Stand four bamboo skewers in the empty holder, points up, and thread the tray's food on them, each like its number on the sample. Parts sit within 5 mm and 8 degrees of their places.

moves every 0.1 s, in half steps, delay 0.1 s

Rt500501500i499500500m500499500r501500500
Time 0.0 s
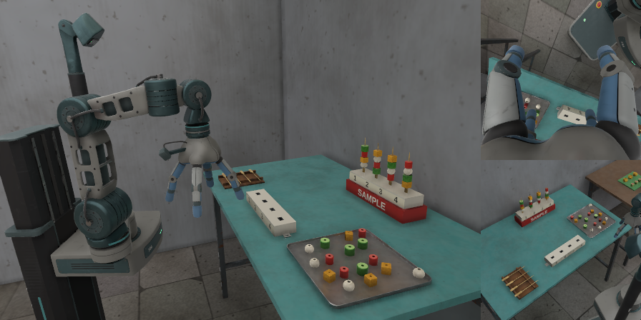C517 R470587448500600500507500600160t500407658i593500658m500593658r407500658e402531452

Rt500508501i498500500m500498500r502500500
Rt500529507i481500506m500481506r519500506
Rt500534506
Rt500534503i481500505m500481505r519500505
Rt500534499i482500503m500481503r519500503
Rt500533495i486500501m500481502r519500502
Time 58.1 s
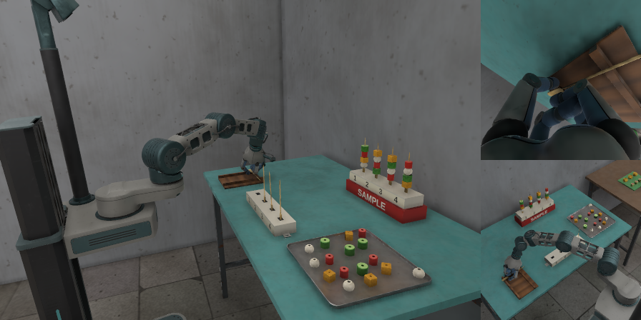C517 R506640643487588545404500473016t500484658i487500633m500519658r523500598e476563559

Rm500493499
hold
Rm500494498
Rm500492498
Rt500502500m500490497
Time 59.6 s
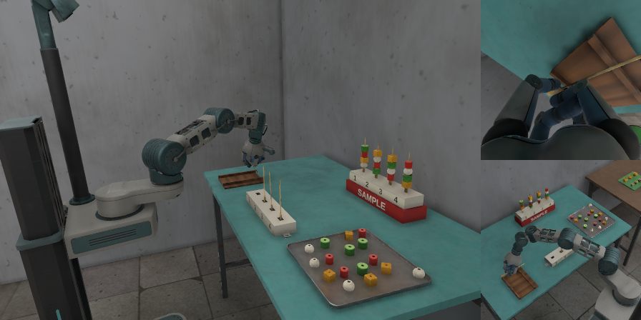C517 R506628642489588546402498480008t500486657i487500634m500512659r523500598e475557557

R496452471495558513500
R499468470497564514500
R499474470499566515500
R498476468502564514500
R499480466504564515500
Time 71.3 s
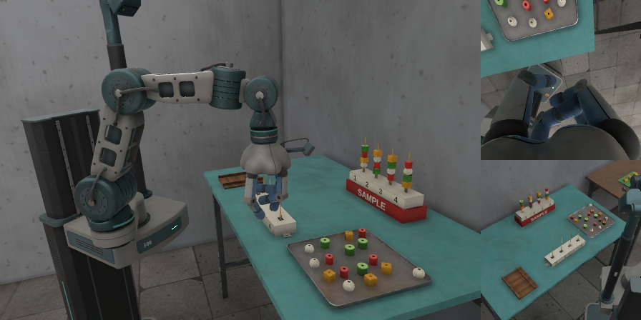C517 R509586422500600500433500426029t500476657i487500633m500524657r523500598e441516432

B553500500
B544500500
B532500500
B518500500
B506500503
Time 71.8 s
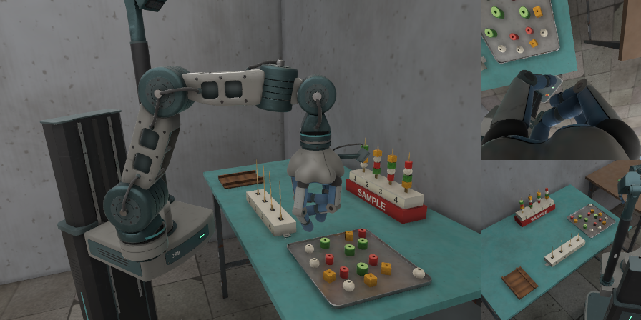C517 R534586405500600500433500426029t500476657i487500633m500524657r523500598e463516417

B502500514
B505500529
R504500502 B509500545
B511501556
R500500504 B513501564
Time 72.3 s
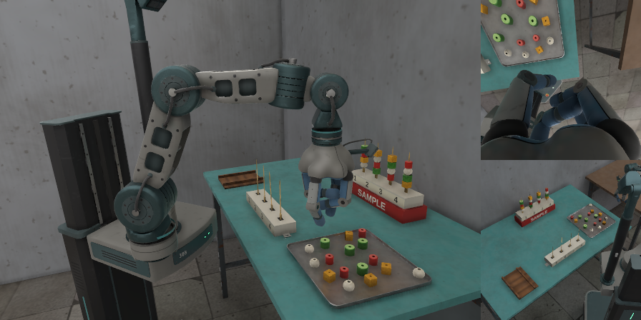C517 R542586413500600500439500421029t500476657i487500633m500524657r523500598e470516419

B514501569
B515501571
B515501570
B514501565
B511501557
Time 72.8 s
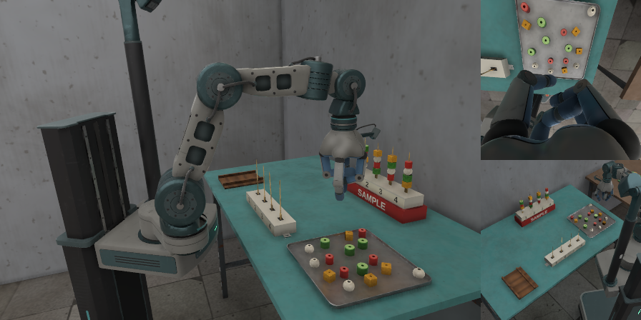C517 R559586445500600500461500408029t500476657i487500633m500524657r523500598e488516432

B509501545
B507500532
R501500498 B504500518
R500500496
hold
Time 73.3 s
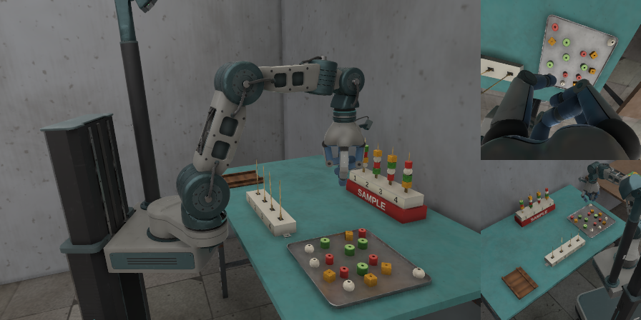C517 R565586465500600500476500403029t500476657i487500633m500524657r523500598e497516442

hold
hold
hold
hold
R490518502t500495500i539500523m500506500r468500550
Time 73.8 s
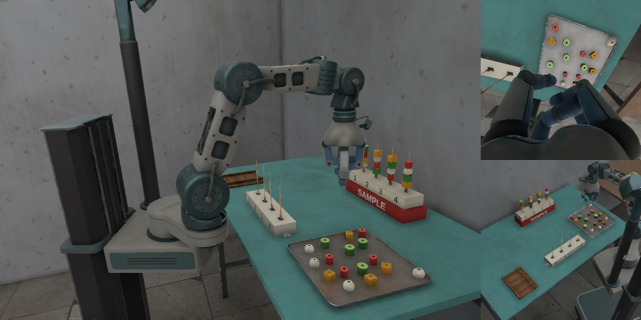C517 R565586464500600500476500403029t500476657i487500633m500524657r523500598e497516441

R479538503500498500500i540500524r455500557
R465560503500494500500i538500520r455500553
R453578503500490500500i516500505r462500530
R446588504500488500500r479500511
R446590504500488500500
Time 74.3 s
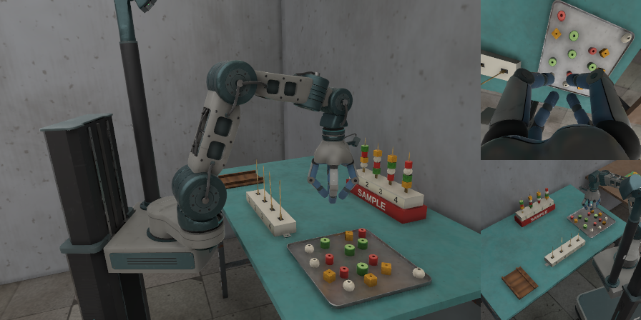C517 R557601465500600499481499402040t500471658i528500657m500529657r479500654e493516440

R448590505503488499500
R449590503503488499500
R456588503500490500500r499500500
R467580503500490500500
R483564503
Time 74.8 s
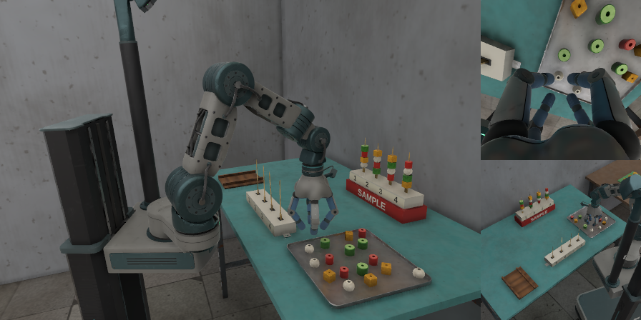C517 R544625466500600500491500400040t500471658i530500657m500530657r471500658e492517441

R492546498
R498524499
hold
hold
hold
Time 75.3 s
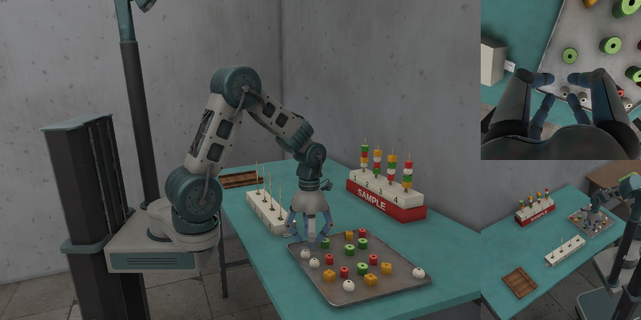C517 R542633466500600500493500400040t500471658i530500657m500530657r471500658e495519443

R500500500
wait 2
R499500497500490500500
R497500496500478500500
R496500494500466500500e494502495
R496500494500458500500
R496500494500452500500
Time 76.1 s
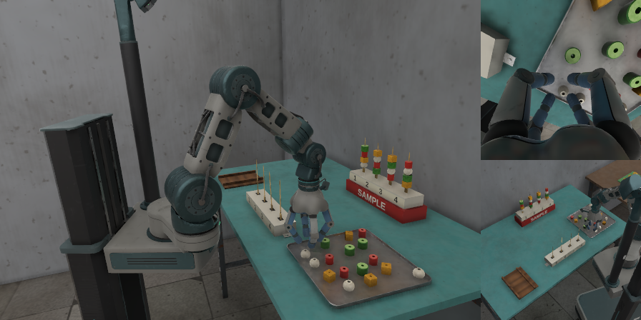C517 R542633466500600500508500400040t500471658i530500657m500530657r471500658e495519442

R496500494500448500500
R496500494500448500500
R495498493500448500500
R496500494500448500500
R496500494500448500500
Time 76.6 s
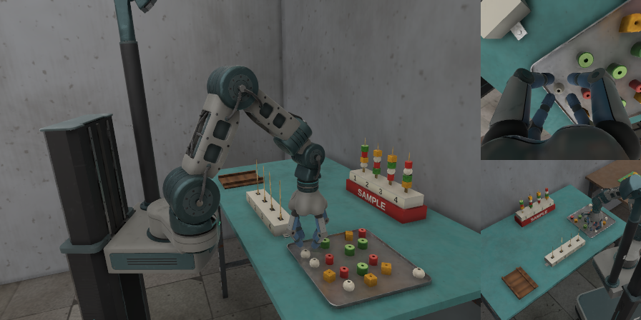C517 R541633464500600500552500415040t500471658i530500657m500530657r471500658e493519441

R496500494500450500500
R496500491500456500500
R491500487500470500500
R488500483500484500500
R493500487
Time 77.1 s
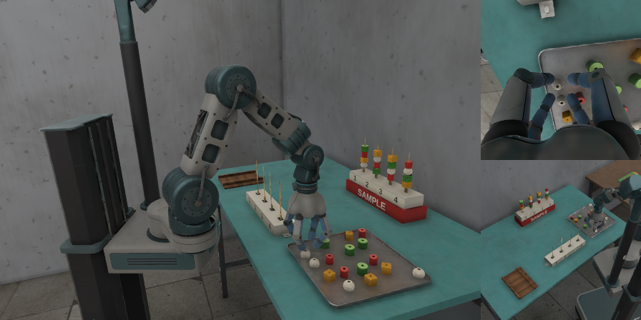C517 R540633462500600500582500442040t500471658i530500657m500530657r471500658e492518440

R498500495
hold
hold
R498514499
R498530499499502502500
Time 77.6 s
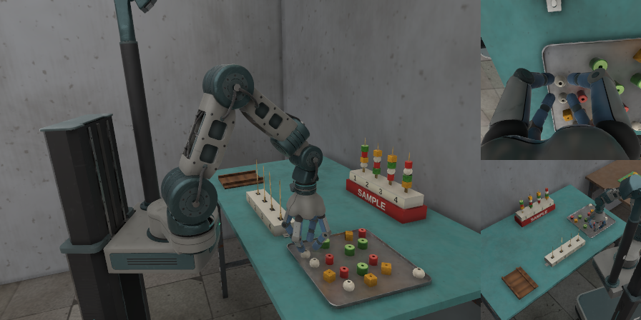C517 R539633460500600500583500444040t500471658i530500657m500530657r471500658e491518439

R498534499e519516507
R500528500e513518505
R498516499
hold
hold
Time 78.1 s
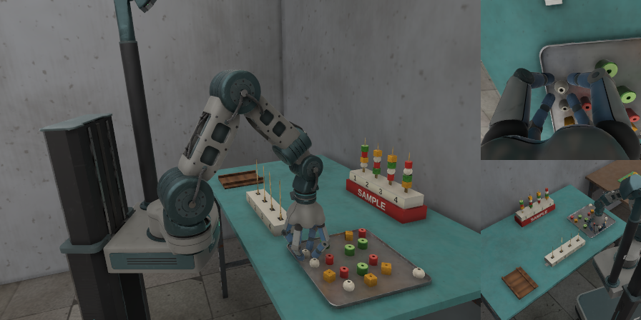C517 R538640460499600500583500444040t500471658i530500657m500530657r471500658e495521441

hold
Rt500506500i494500500m500494500r506500500
Rt500502499i498500499m500498499r502500499
Rt500504499i493500498m500493498r507500498
Rt500505500i496500500m500495500r505500500
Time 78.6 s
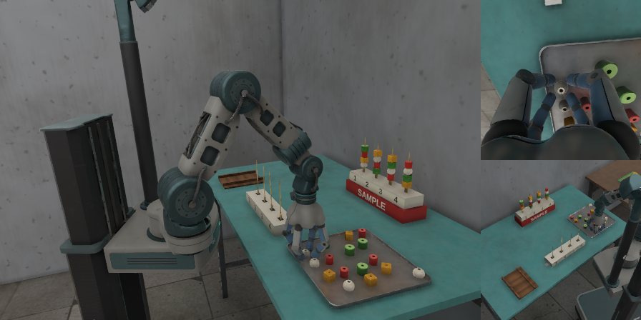C517 R538640460500600500583500444034t500474657i527500657m500527657r474500657e495521441

Rt500503501i497500501m500497501r503500501
Rt500503501i498500501m500498501r503500501
Rt500504500i496500500m500496500r504500500
Rt500502499i498500499m500498499r502500499
Rt500505498i493500497m500493497r507500497
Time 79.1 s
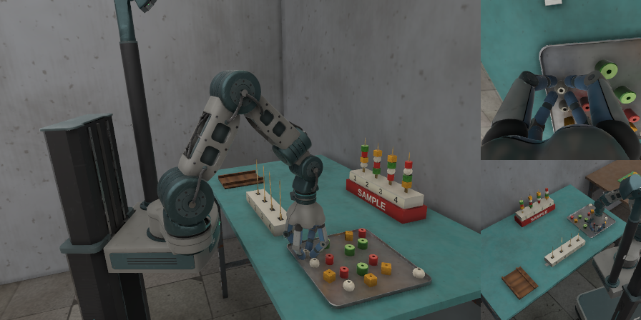C517 R538640460500600500583500444025t500478658i522500657m500522657r479500657e495521441

Rt500506497i491500496m500491496r509500496
R500496500
R500478500i493500497
R499456502r507500497
R497430510
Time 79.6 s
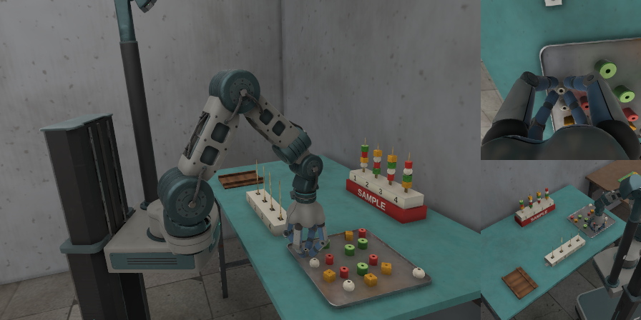C517 R538638460500600500583500444020t500481657i520500656m500520657r481500657e494520440

R495410520
R490404538
R486408554
R484412563
R482414567
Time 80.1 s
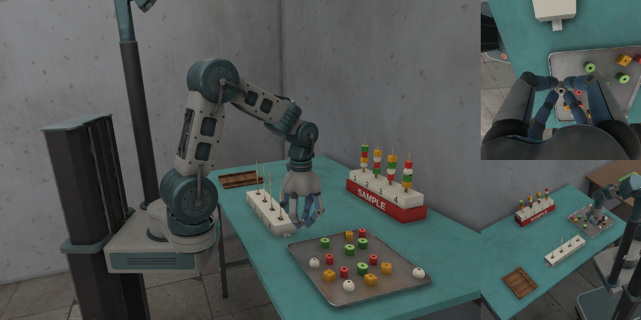C517 R536616467500600500583500444020t500481657i520500656m500520656r481500657e482514437

R482416572
R481422578
R478430583
R476438588
R475450595
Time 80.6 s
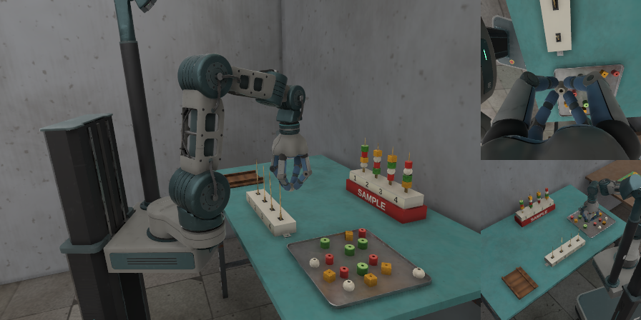C517 R531595486500600500583500444020t500481657i520500656m500520656r481500657e479512440

R473460598500498500500
R473472603
R472482605
R471492606
R471498606
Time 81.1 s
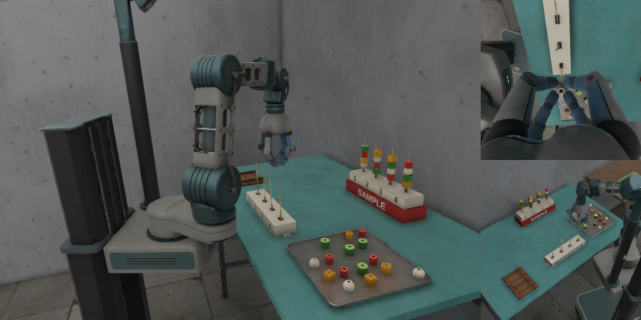C517 R524585512500600500583500444020t500481657i520500656m500520656r481500657e486512452

R471500606
R472502605e519520581
R470502604e515526581
R470500604
R471500602
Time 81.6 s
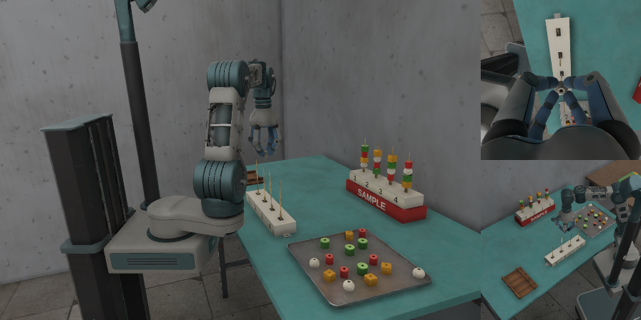C517 R516585541500600499583500444020t500481657i520500656m500520656r481500657e491517473

R474502597
R480502575
R486500551
R493498523
R498500508
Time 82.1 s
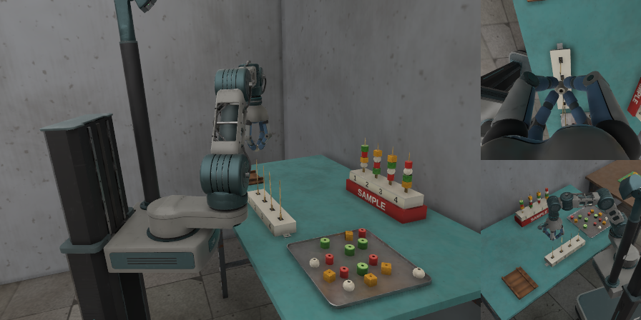C517 R509585563500600499583500444020t500481657i520500656m500520656r481500657e493522493

hold
R501500498
hold
hold
hold
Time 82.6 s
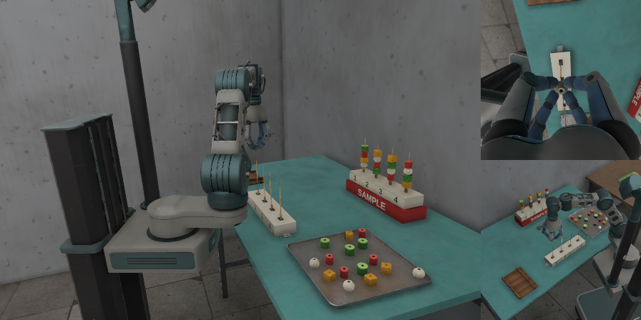C517 R509585564500600500583500444020t500481657i520500656m500520656r481500657e493522493

hold
R501498498
hold
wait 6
R498518499
R496536498
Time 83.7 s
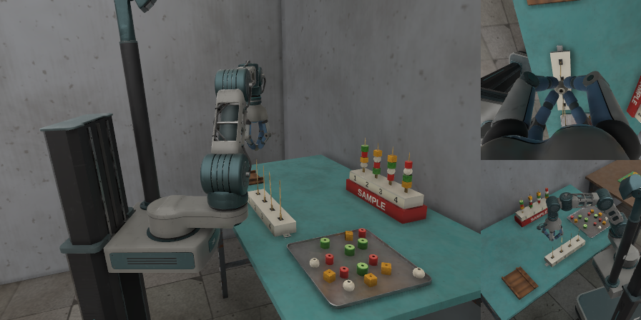C517 R509585563500600500583500444020t500481657i520500656m500520656r481500657e493522493

R499544497
R499542497
R501546498
R500554500
R499570502
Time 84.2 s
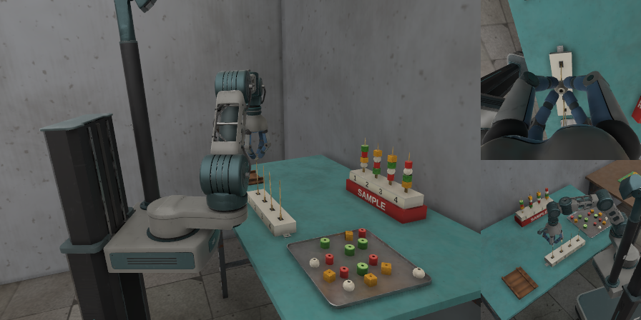C517 R509595563500600500583500444020t500481657i520500656m500520656r481500657e493523493

R500582500
R500588500
R500582500
R500564500
R500544500e501518507
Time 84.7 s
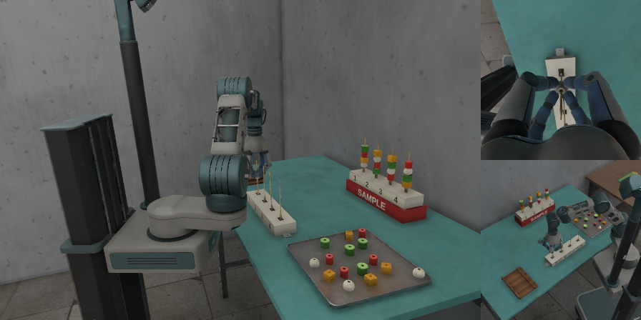C517 R509617563500600500583500444020t500481657i520500656m500520656r481500657e494528497

R500522500e500512500
hold
hold
hold
R500500500t500503499i494500498m500494498r505500498
R500502500t500501499i498500499m500498499r502500499
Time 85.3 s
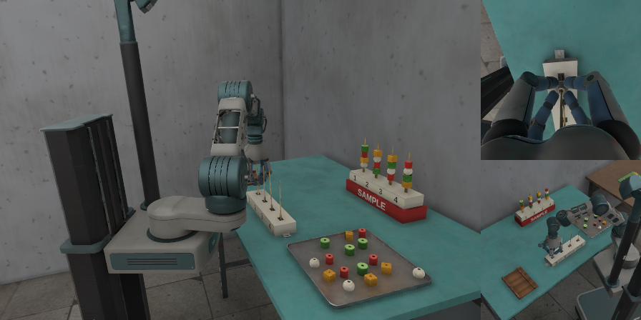C517 R509623563500600500583500444020t500481657i520500656m500520656r481500657e494530498

Rt500499500i501500500m500501500r499500500
R500498500t500497500i503500500m500503500r497500500
R500480500t500495500i505500500m500505500r495500500
R500454500t500490500i510500500m500509500r490500500
R500424500t500492500i507500500
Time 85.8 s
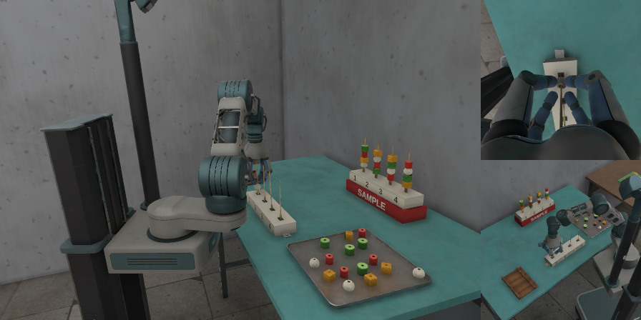C517 R509620563500600500583500444028t500477657i524500657m500524657r477500657e494530498

R501402498t500495501i505500501
R502392496r497500501
R506396487
R521418459
R536446429
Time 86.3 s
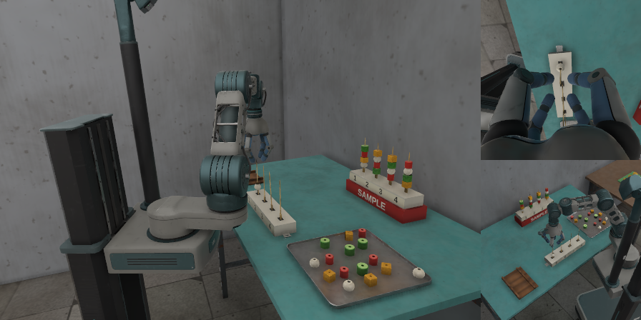C517 R510597562500600501583500444042t500470658i530500658m500530657r469500657e493523492

R547472407500502500500
R549490402
R549498402498502499500
R550500400497504501500
R552500401
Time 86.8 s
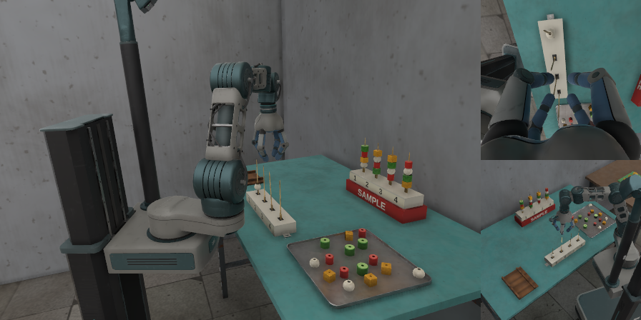C517 R523589537500600501582500443042t500470658i530500658m500530657r469500658e493517473

R552502401500502500500
R549508402500502500500
R549514402498504499500
R551524403498504499500
R548534405
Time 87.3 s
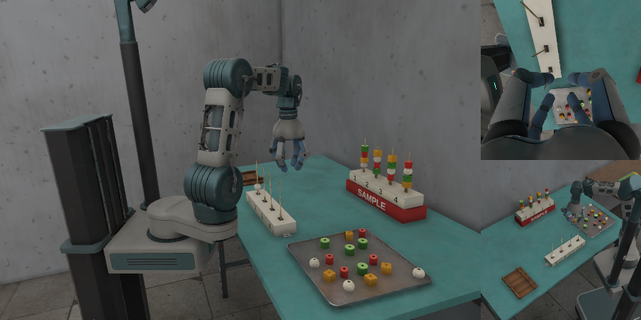C517 R536591511500600500581500441042t500470658i530500658m500530657r469500658e491515457

R546544409500502500500
R543554414500504500500
R540566421e513516478
R537574427498502499500
R533580429498504499500
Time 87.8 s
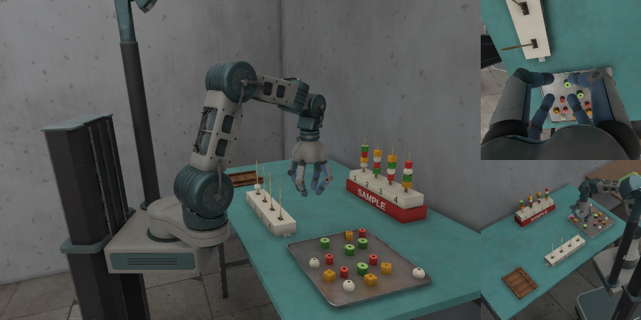C517 R548606488499600500579500439042t500470658i530500658m500530657r469500658e493516449

R534582437
R527584446
R520580456501502498500
R513568475
R506548487
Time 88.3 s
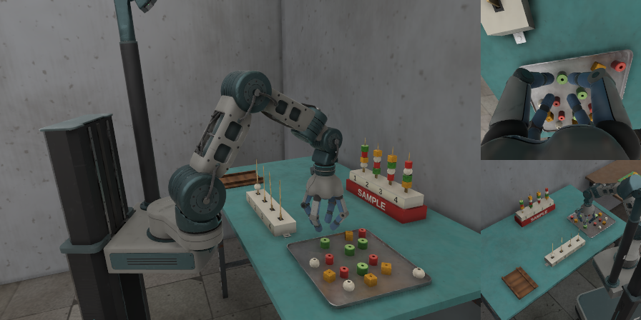C517 R555626474499600500578500437042t500470658i530500658m500530657r469500658e501522447

R502526496
hold
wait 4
R499500502
hold
hold
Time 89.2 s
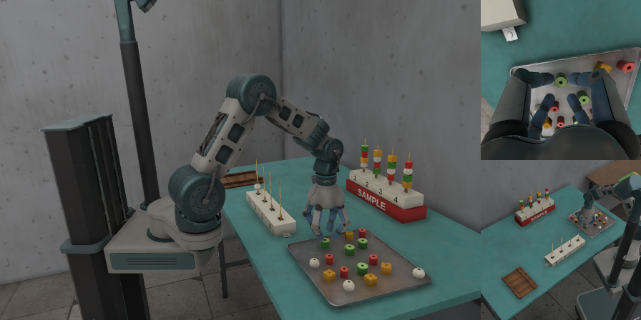C517 R556633473500600500578500437042t500470658i530500658m500530657r469500658e504524447

hold
R502514501
R502530501
R500534500
R498528499
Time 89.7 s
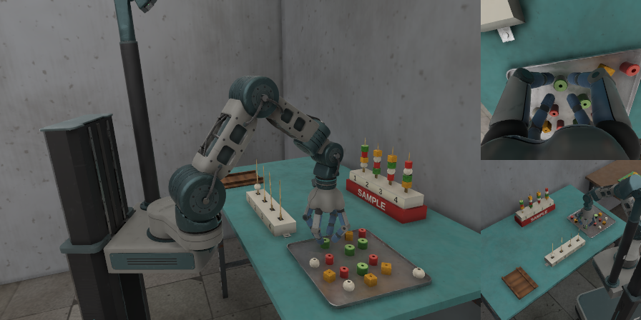C517 R556637473500600500578500437042t500470658i530500658m500530657r469500658e506525448

R498516499
hold
hold
hold
Rt500506500i495500500m500496501r506500500
hold
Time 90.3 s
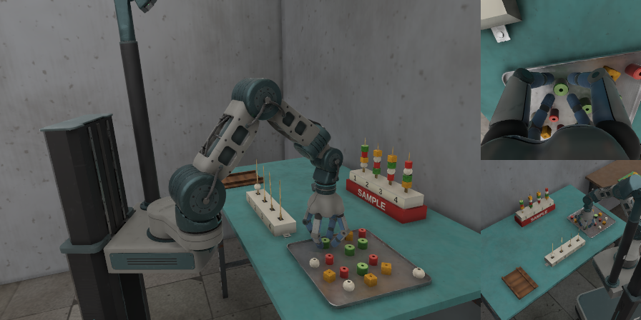C517 R556639473500600500578500437041t500470658i530500658m500530657r469500658e507527449

Rt500506500i494500500r506500500
Rt500504500i495500500m500495500r505500500
Rt500503499i496500499m500496499r504500499
Rt500506497i492500496m500491496r509500496
R500490500t500501500i499500500m500497500r501500500
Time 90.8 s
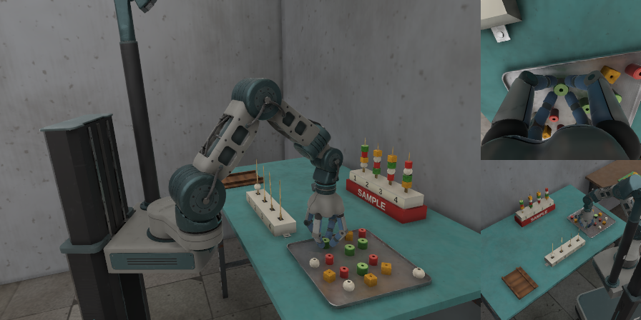C517 R556639473500600500578500437027t500478657i523500657m500524657r477500658e507527449

R502470501m500499500r501500500
R499444506t500502499i496500498m500496498r505500498
R494422513t500506497i491500496m500492496r510500496
R484414528t500505498i492500497m500493497r508500497
R472418546t500504498i493500497
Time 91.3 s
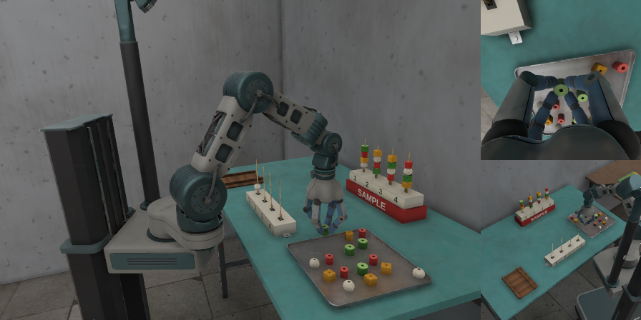C517 R555626475500600500578500437024t500479657i522500657m500522657r479500657e502522447

R464426563t500504498i493500497m500493497r507500497
R462432571
R461434572r508500496
R460434570
R460436571
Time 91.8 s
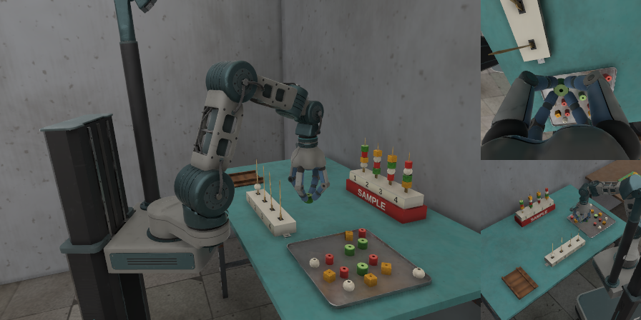C517 R545607492501600500578499437024t500479656i521500657m500522657r479500657e493516449

R459438573
R458442575
R457446577
R455452580
R452462586e505508538
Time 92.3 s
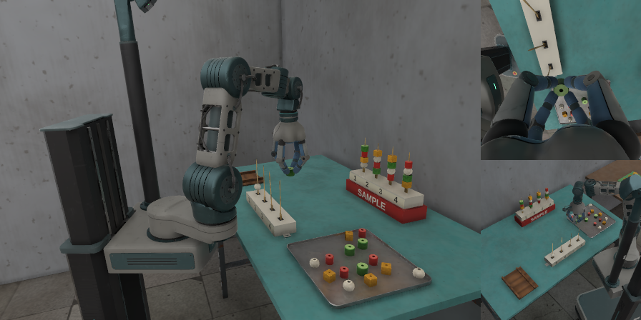C517 R534591511500600500578500437024t500479656i521500657m500522657r479500657e490514455

R450470587
R450476587
R451482588
R451492588
R459496573
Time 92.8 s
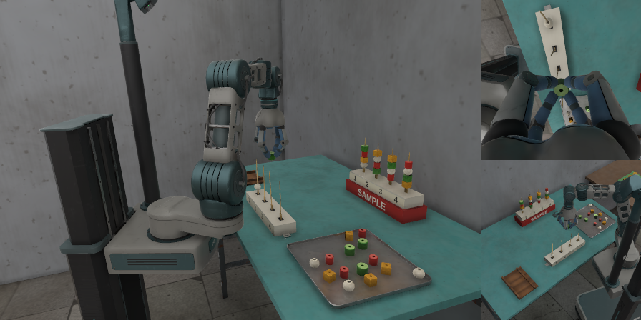C517 R520584534500600500578500437024t500479656i521500657m500522657r479500657e491515467

R469500552
R483500529
R494500513
hold
hold
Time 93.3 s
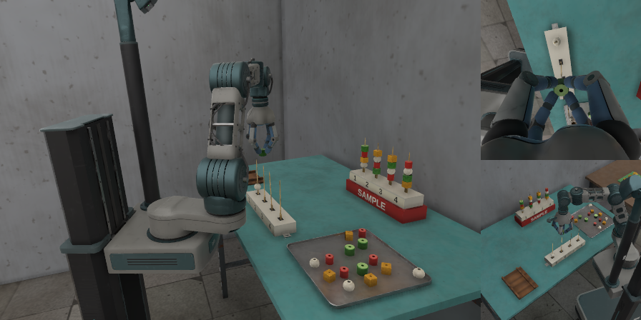C517 R515584545500600500578500437024t500479656i521500657m500522657r479500657e492517476

hold
hold
hold
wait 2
R500518500
R500536500
